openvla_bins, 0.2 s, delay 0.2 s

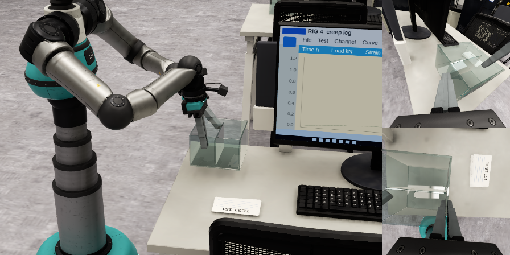R 38 45 1832, 18 91 37, -24 40 -88, 4. L 80 -9 1968, 57 73 -38, -61 6 -79, 0. Camera 927, -2 -91 -42

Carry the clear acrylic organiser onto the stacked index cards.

128 127 128 128 128 128 0 128 128 128 128 128 128 0
